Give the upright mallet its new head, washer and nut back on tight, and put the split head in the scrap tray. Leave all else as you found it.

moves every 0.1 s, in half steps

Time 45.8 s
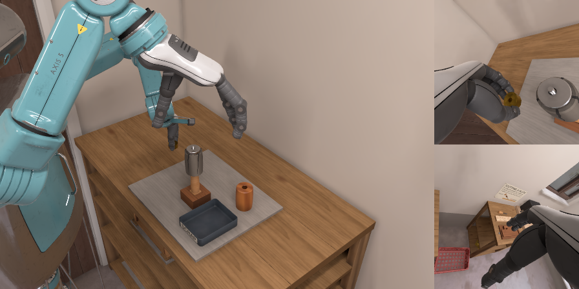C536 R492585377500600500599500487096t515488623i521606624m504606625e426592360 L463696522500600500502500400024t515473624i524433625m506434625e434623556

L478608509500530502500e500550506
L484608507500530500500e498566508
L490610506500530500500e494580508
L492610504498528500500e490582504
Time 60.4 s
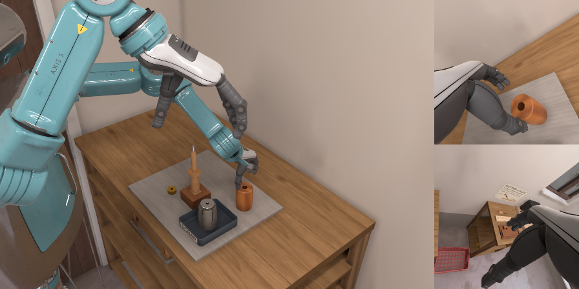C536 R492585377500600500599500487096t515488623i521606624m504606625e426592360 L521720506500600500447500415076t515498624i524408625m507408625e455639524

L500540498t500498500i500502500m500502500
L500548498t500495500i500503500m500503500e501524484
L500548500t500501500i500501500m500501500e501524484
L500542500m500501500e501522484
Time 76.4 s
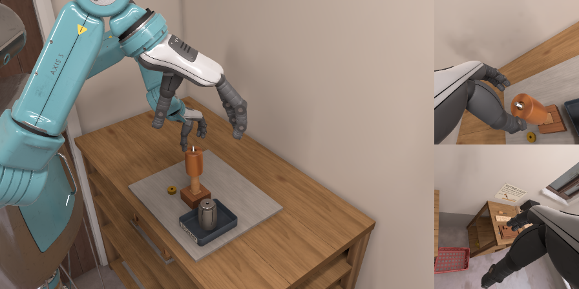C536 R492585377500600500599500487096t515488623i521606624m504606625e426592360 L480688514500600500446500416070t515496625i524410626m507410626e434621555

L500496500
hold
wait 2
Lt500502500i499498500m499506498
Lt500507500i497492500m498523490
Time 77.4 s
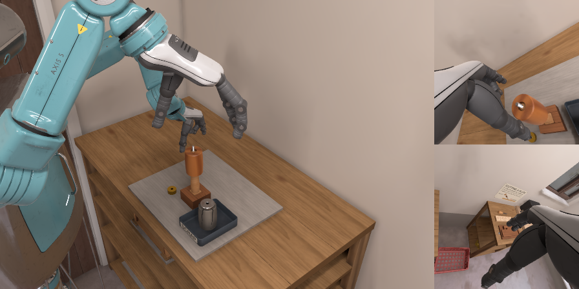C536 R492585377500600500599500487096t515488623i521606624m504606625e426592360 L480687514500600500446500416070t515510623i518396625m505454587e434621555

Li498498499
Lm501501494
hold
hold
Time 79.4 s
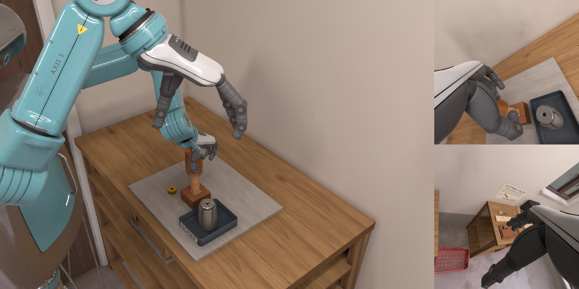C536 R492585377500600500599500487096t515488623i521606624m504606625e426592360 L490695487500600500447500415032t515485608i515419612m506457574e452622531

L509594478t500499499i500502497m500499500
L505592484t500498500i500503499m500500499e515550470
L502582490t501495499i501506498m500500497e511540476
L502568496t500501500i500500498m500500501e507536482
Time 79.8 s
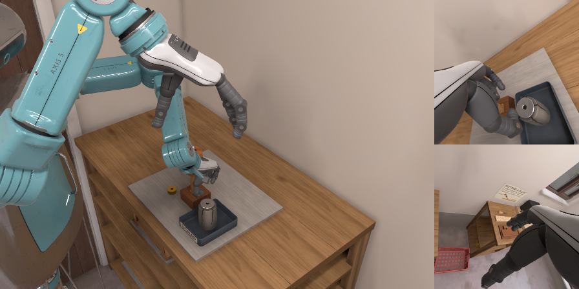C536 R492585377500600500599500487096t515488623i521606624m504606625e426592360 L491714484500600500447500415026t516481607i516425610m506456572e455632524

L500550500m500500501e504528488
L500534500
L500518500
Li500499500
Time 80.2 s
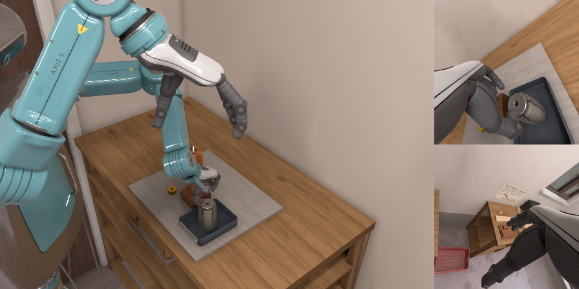C536 R492585377500600500599500487096t515488623i521606624m504606625e426592360 L491720484500600500447500415030t516484607i516422608m506456574e456637522

hold
hold
L498512500
L498524500
L498534500
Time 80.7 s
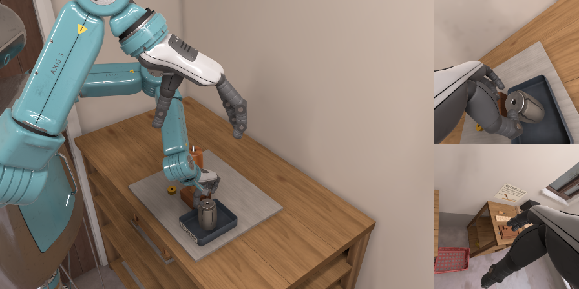C536 R492585377500600500599500487096t515488623i521606624m504606625e426592360 L491723484500600500447500415030t516484607i516422608m506456574e456638522

L500534500
L500530500
L500520500
L500510500
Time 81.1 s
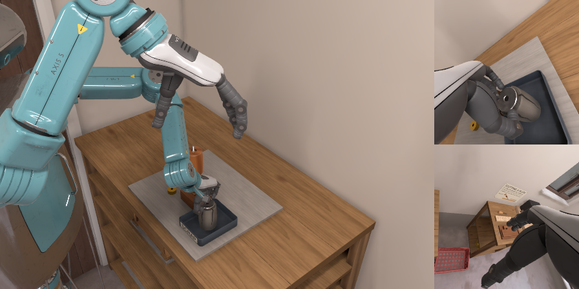C536 R492585377500600500599500487096t515488623i521606624m504606625e426592360 L491729484500600500447500415030t516484607i516422608m506456574e456642520

L500504500
hold
Lt501496499i501505500
L500502500502500500500
Lt501495499i500500499
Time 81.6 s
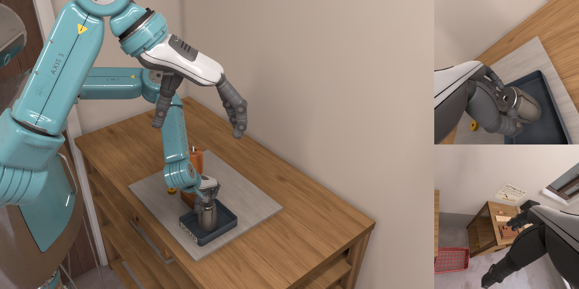C536 R492585377500600500599500487096t515488623i521606624m504606625e426592360 L491729484500600500447500415026t516481606i517425608m506456574e456643520

Lt500499500i500501500
L500500500t500498499i500502499m500500499
Lt500498499i500504499m500500497
hold
Lt500497500i500504500m500500497
Lm500500497
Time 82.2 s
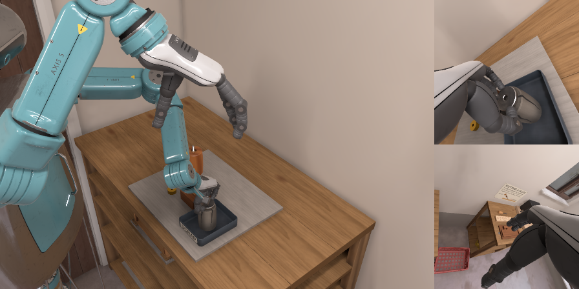C536 R492585377500600500599500487096t515488623i521606624m504606625e426592360 L491729484500600500447500415023t516479606i516426607m506456571e456643520

Lm500500497
Lt501496499i501504499m500500497
L500498500t501494499i501506499m500500497
L500496500m500500497
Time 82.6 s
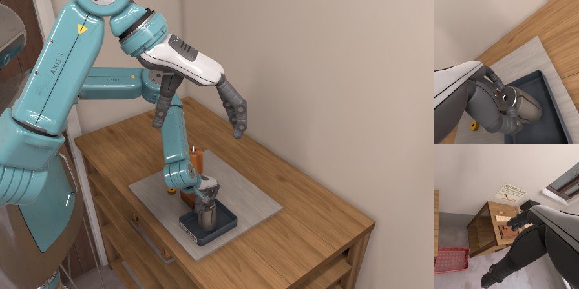C536 R492585377500600500599500487096t515488623i521606624m504606625e426592360 L491729484500600500447500415023t516479606i517426607m506456568e456643520

L500488500m500500497
L500478500m500500497
L500462500
L498446502e498462514
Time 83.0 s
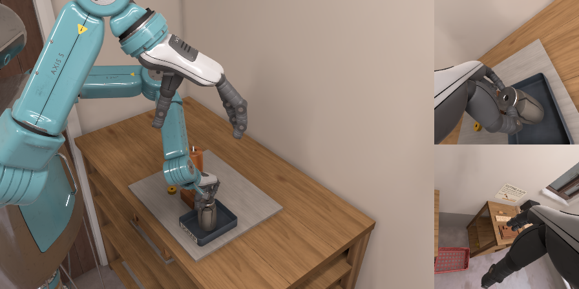C536 R492585377500600500599500487096t515488623i521606624m504606625e426592360 L491724484500600500447500415022t517479607i517427608m506456564e456640521

L498428506t500494498i501506498m500499499e495450520
L496412514e491448528
L491406522e485444538
L489406532e478444545
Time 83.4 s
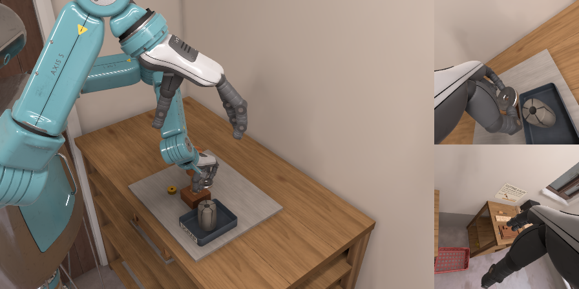C536 R492585377500600500599500487096t515488623i521606624m504606625e426592360 L490707487500600500446500416023t517479606i517427608m506455563e454629527

L485412543e470450553
L480420555e462458563
L476432567e454468570
L471450577e445480576
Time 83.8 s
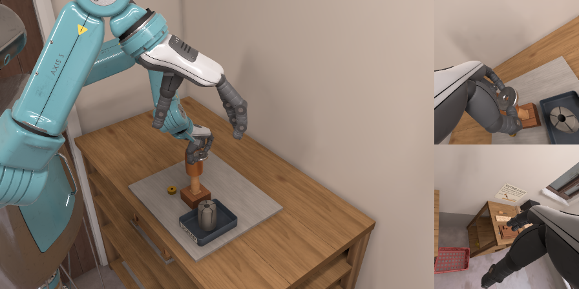C536 R492585377500600500599500487096t515488623i521606624m504606625e426592360 L486690498500600500446500416023t517479606i517427608m506455563e446620541

L473472577e446490570
L476498569
L482516549
L489524528
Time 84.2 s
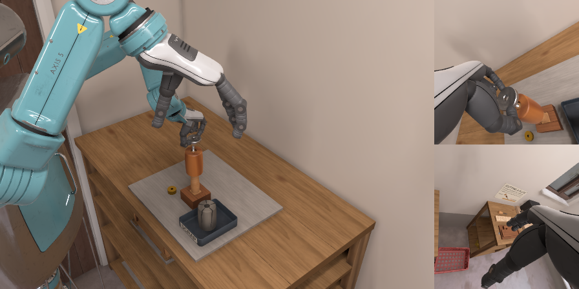C536 R492585377500600500599500487096t515488623i521606624m504606625e426592360 L480688512500600500446500416023t517479606i517427608m506455563e436620554

L496520512
hold
L500504500
hold
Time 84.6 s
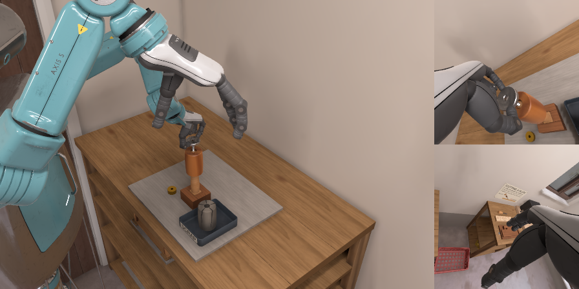C536 R492585377500600500599500487096t515488623i521606624m504606625e426592360 L480691514500600500447500415023t517479606i517427608m506455563e435622555

hold
L500510500
L500520500498500500500
L500526500
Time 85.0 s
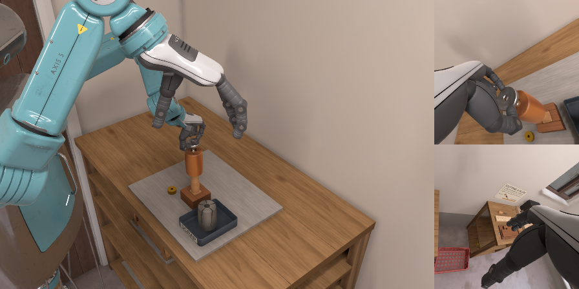C536 R492585377500600500599500487096t515488623i521606624m504606625e426592360 L480693514500600500446500416023t517479606i517427608m506455563e435623554

L500528500
L500524500
L500520498
hold
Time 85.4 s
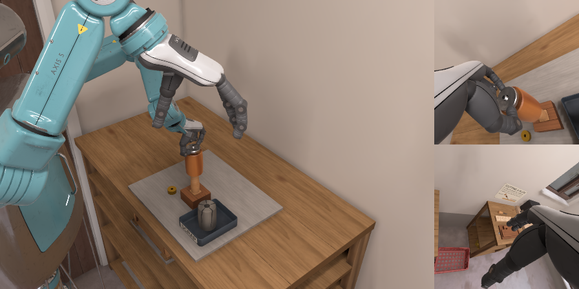C536 R492585377500600500599500487096t515488623i521606624m504606625e426592360 L480698514500600500447500415023t517479606i517427608m506455563e436625554

L500504500
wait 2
Lt500495499i500504499
Lt500498500i500502500
Lt500501500i500499500
Lt500502500
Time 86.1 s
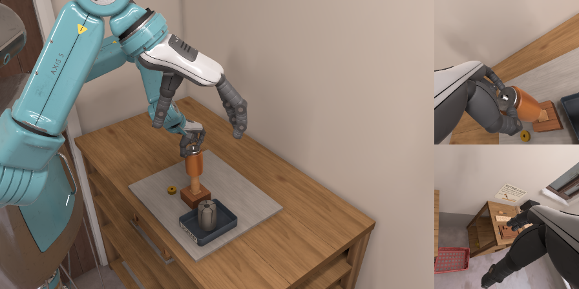C536 R492585377500600500599500487096t515488623i521606624m504606625e426592360 L480699514500600500447500415024t516479607i516426608m506455563e437625554

Lt499502500i500498500
Lt499503500i500497500
Lt499504500i500496500
Lt500503500i499496500
Li499496500
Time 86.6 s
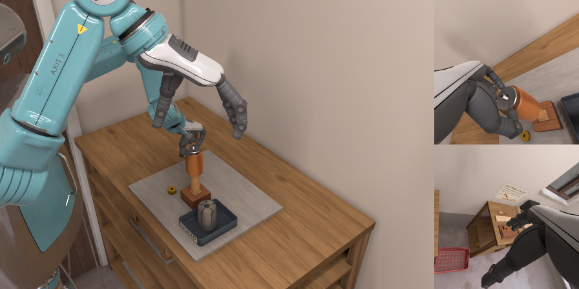C536 R492585377500600500599500487096t515488623i521606624m504606625e426592360 L480699514500600500447500415030t516484607i516422608m506455563e437625554

hold
L500498500
L500488500i500501500m500500501
L500478500m500501502
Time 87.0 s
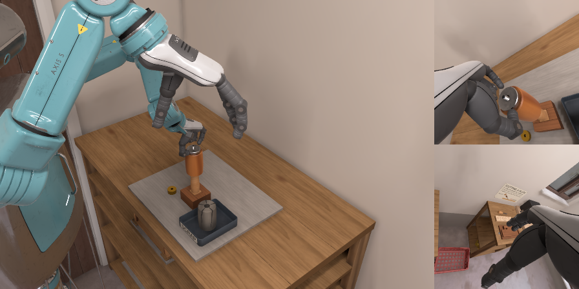C536 R492585377500600500599500487096t515488623i521606624m504606625e426592360 L480697514500600500447500415031t516484607i516420608m506455563e436625554

L500468500m500501506
L500464500i500501500m500500506
L500470500m500500506e494480502
L500478500m500500506e496484500
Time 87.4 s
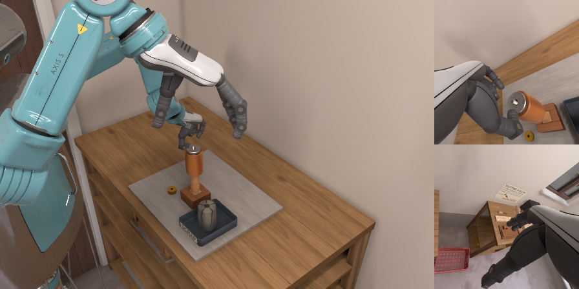C536 R492585377500600500599500487096t515488623i521606624m504606625e426592360 L480691514500600500447500415031t516484607i516421608m506456570e435622555

hold
L500496500
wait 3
Lt501502504i500497506m500500505
Lt503509512i502489514m499495523
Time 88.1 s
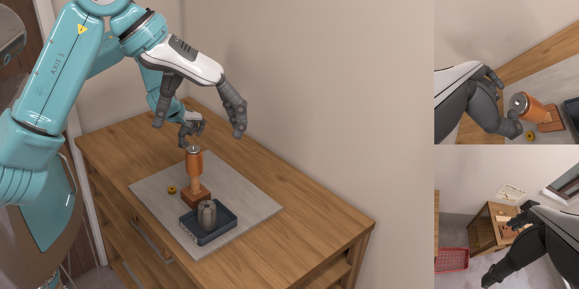C536 R492585377500600500599500487096t515488623i521606624m504606625e426592360 L480690514500600500447500415031t516484607i516421609m506456575e435621555

Lt500518516i504479516m499472544
Lt498524512i505479510m500446545
Lt499519505i506485503m501447528
Li505494500m502461508
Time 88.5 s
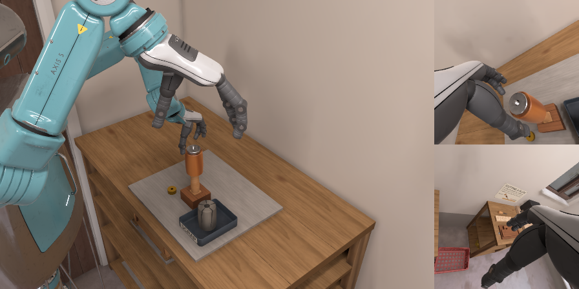C536 R492585377500600500599500487096t515488623i521606624m504606625e426592360 L480690514500600500447500415089t516508624i521396624m505412625e435621555

Lt499505499m501482500
hold
hold
hold
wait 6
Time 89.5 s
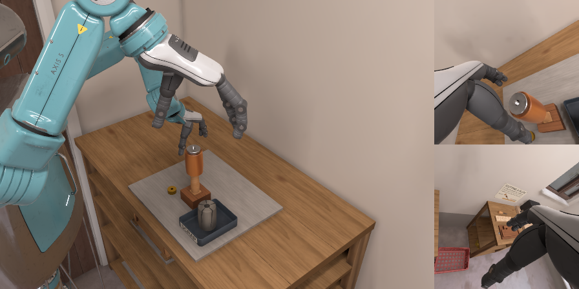C536 R492585377500600500599500487096t515488623i521606624m504606625e426592360 L480690514500600500447500415096t515513623i524395624m506394625e435621555

L488498506500498500500t500491502i500506501m500503500
L473498515t500486502i500512501m500509500
L453508524502496500500t500483501i500515501m500513500
L441524532502494500500t500487500i500512500m500512500
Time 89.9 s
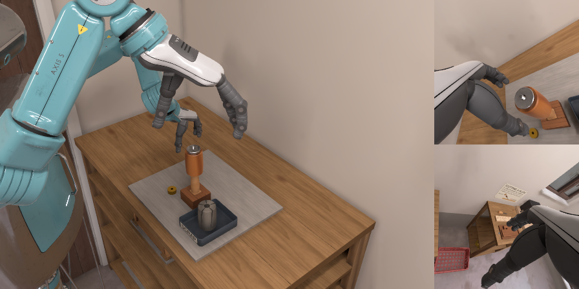C536 R492585377500600500599500487096t515488623i521606624m504606625e426592360 L474690517500600500448500415081t515500625i524406625m506402625e431622558

L439552532500490500500t500489500i500512500m500512500
L445578530500488500500t500493500i500512500m500512500
L455598522500488500500t500491500i500505500m500512500
L467606517500488500500t500494500i500505500m500505500
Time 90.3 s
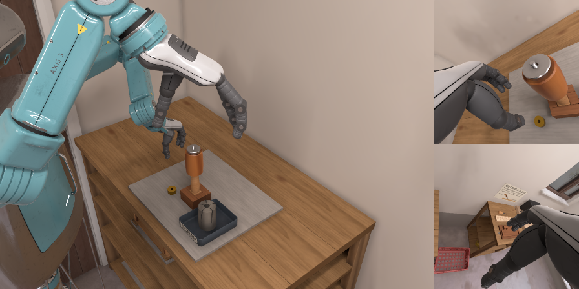C536 R492585377500600500599500487096t515488623i521606624m504606625e426592360 L463705523500600500455500411056t515489624i524419625m506417625e427631563

L480608511500488500500m500505500e512560492
L486606508500488500500t500499500m500501500e512568488
L492598504500490500500t501494499i500505499m500504499e513564484
L496584502500494500500t500499500i500501500m500501500e511554482
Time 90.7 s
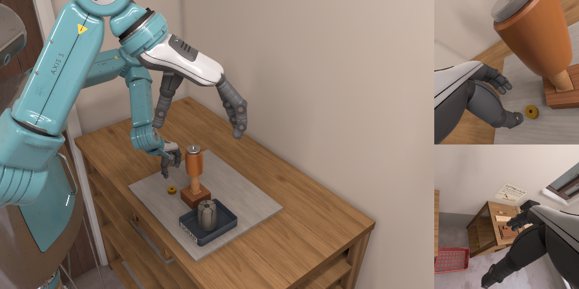C536 R492585377500600500599500487096t515488623i521606624m504606625e426592360 L459727525500600501463501407048t515484624i524422625m506421625e430644560

L498562500498496500500e502542488
L498542500
L500522500i500499500
Lt500501500
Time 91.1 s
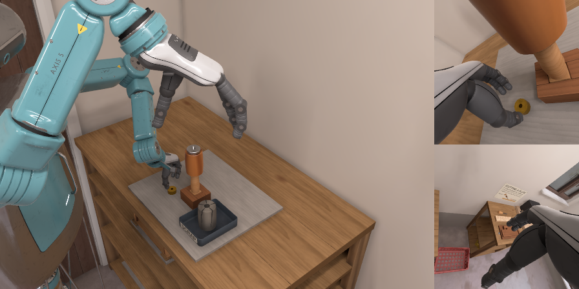C536 R492585377500600500599500487096t515488623i521606624m504606625e426592359 L459737525500600500464500407047t515484624i524422625m506421625e431650558

hold
hold
L498510500t500498500i500501500
L496522498502500500500t500493500i500503500m500503500
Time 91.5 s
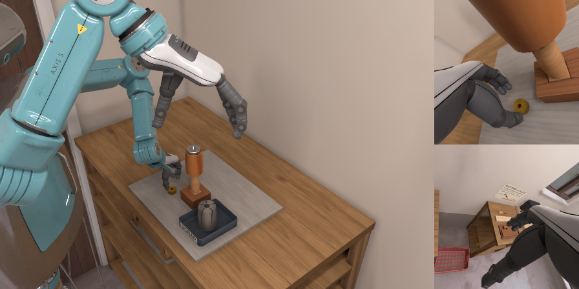C536 R492585377500600500599500487096t515488623i521606624m504606625e426592359 L459739525500600500464500407047t515484624i524422625m506421625e431650558

L498532498t500498500i500501500m500501500
L500536500t500493499i500504499m500504499
L500530500t500502500i501500500m500501500e496524496
L500520500i500499500e492522500
